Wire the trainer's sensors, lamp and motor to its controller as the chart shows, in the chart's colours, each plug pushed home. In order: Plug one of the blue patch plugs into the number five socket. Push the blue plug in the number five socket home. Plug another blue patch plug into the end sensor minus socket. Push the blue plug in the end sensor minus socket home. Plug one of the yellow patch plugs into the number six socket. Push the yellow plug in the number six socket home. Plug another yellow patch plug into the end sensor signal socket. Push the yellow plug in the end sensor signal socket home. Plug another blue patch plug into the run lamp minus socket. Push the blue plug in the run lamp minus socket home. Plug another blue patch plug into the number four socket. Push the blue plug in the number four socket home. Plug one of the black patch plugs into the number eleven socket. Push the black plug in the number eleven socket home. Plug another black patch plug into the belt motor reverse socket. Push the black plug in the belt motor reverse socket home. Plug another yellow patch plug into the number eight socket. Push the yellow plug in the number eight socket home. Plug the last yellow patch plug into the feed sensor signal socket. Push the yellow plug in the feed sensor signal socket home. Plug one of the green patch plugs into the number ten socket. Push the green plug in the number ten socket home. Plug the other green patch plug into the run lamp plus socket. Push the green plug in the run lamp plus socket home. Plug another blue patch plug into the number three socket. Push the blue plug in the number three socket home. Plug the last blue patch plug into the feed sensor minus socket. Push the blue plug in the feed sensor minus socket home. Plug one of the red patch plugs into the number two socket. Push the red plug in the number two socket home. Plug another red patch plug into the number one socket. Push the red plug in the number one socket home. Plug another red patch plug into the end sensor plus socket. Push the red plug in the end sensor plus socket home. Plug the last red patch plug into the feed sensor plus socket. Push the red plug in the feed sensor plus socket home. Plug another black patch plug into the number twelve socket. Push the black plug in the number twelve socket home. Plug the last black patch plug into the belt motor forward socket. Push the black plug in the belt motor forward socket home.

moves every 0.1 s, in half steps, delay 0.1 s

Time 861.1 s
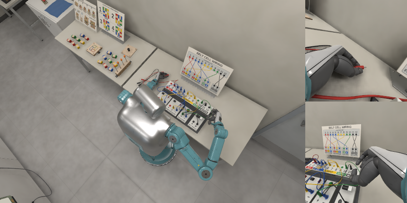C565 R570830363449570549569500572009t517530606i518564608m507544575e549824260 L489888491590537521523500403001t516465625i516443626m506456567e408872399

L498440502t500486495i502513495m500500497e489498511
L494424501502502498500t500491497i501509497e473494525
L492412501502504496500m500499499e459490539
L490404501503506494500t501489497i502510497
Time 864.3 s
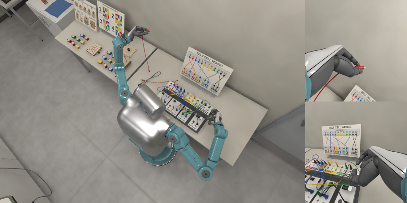C565 R570830363449570549569500572009t517530606i518564608m507544575e549824260 L461736492599510493493500400001t515465625i517443626m506455562e392804464

L500498500t502491497i501508497
Lm500500501
hold
Lt501491498m500500501
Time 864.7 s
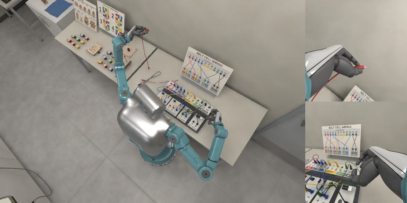C565 R570830363449570549569500572009t517530606i518564608m507544575e549824260 L461736492599509494493500400001t516465625i516443626m506455563e393803464

hold
hold
hold
hold
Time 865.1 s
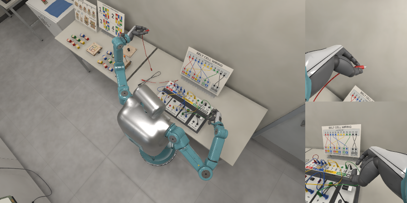C565 R570830363449570549569500572009t517530606i518564608m507544575e549824260 L461736492599509494493500400001t516465625i516443626m506455564e393803464

hold
hold
hold
hold
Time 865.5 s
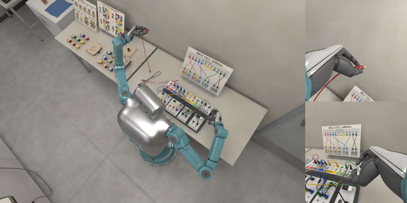C565 R570830363449570549569500572009t517530606i518564608m507544575e549824260 L461736492599509494493500400001t516465625i516443626m506455564e393803464

hold
hold
hold
hold
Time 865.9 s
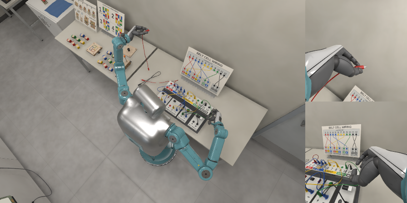C565 R570830363449570549569500572009t517530606i518564608m507544575e549824260 L461736492599509494494500400001t516465625i516443626m506455564e393803464

hold
hold
hold
hold
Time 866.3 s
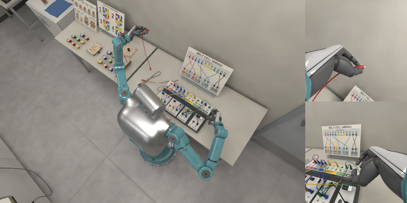C565 R570830363449570549569500572009t517530606i518564608m507544575e549824260 L461736492599509494494500400001t516465625i516443626m506455564e393803464

hold
hold
hold
hold
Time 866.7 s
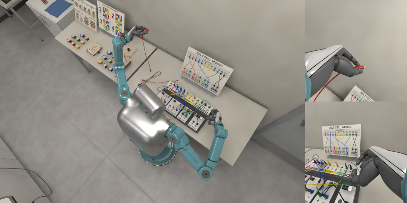C565 R570830363449570549569500572009t517530606i518564608m507544575e549824260 L461736492599509494494500400002t516465625i516443626m506455564e393803464

hold
hold
hold
hold
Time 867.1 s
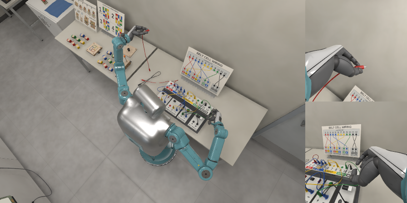C565 R570830363449570549569500572009t517530606i518564608m507544575e549824260 L461736492599509494494500400002t516465625i516443626m506455564e393803464

hold
hold
hold
hold
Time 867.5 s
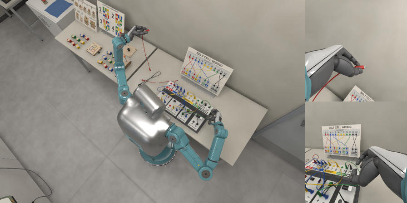C565 R570830363449570549569500572009t517530606i518564608m507544575e549824260 L461736492599509494494500400002t516465625i516443626m506455564e393803464

hold
hold
L488508464500512500500
L476514431500526500500
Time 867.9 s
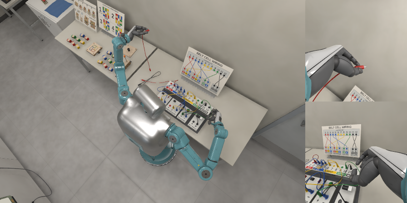C565 R570830363449570549569500572009t517530606i518564608m507544575e549824260 L460736490599509490490500400001t516465625i516443626m506455564e392803464

L470518416500532500500t502490497i501509497m500500501
L470518414500532500500t502489496i501511496m500501500
L472520414500532502500t502487496i502512496m500500499
L472518414500534502500t502486495i502514495
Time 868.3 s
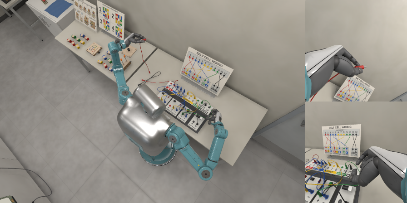C565 R570830363449570549569500572009t517530606i518564608m507544575e549824260 L454740471595509469469500405001t516465625i516443626m506456564e388809462

L470518414500534500500t502485495i503515495
L470518414500534500500t502483494i503516494
L472520414500534502500
L472518412500534502500
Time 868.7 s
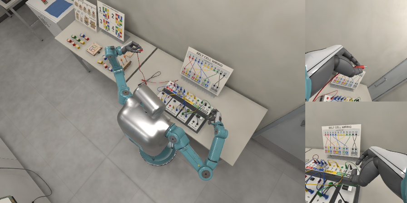C565 R570830363449570549569500572009t517530606i518564608m507544575e549824260 L448743454586508450450500413000t516464625i517443626m506455563e388812461

L472518412502534500500e520514502
L475524419500532500500e528520503
L488550450500522500500
L504578484
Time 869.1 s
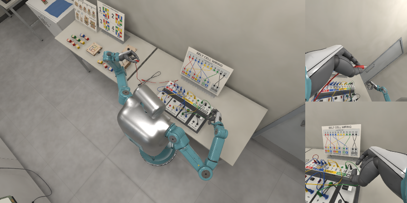C565 R570830363449570549569500572009t517530606i518564608m507544575e549824260 L443748436574509433433501426000t516464625i517443626m506455563e391816461

L524594505
L543596511e549596460
L561594513e554594450
L571590516502500502500e551584446
